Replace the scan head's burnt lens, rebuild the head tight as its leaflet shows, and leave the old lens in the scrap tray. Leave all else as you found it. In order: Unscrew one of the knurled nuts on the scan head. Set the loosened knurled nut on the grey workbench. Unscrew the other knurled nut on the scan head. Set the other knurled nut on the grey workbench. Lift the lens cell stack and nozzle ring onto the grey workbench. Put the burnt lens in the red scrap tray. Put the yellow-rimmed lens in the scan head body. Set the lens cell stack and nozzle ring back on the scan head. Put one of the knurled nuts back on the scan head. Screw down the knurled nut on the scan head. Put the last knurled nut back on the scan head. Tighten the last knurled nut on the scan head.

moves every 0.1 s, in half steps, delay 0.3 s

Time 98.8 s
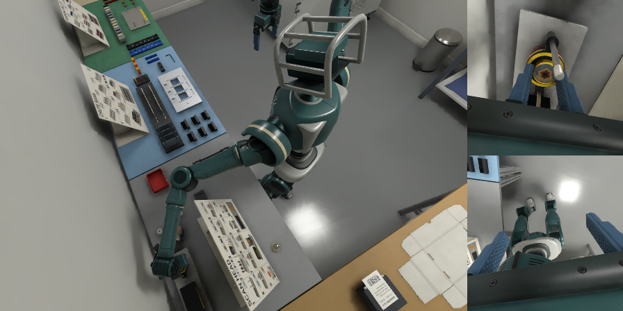C564 R526666466500600500566501576110e596627488 L432769253500600500589500546033e447701326

L497412501
L495402507e495476509
L493404519
L480426546
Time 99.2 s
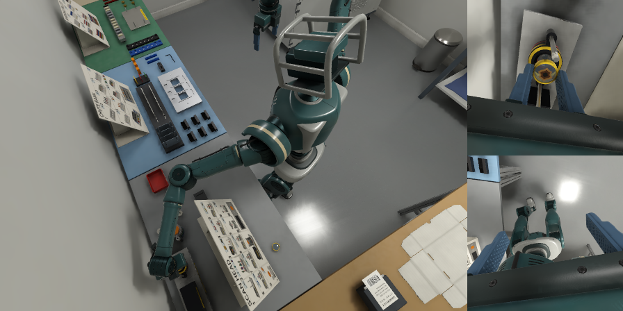C564 R526666465500600500566501576110e596627488 L432759253500600499589500546033e446697327

L470454574
L461488590
L460512594
L460526594
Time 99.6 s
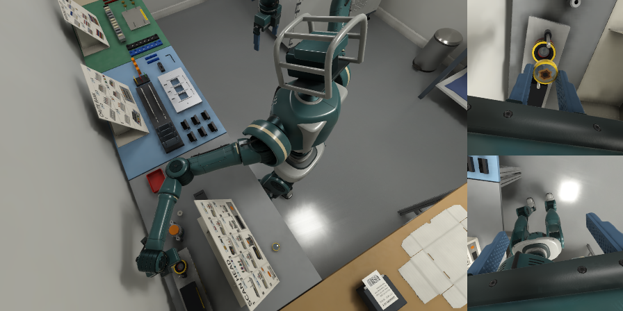C564 R526666465500600500566501576110e596627488 L430740258500600499589500546033e444692332

L462528593e502520578
L462528593
L460528594
L460528594
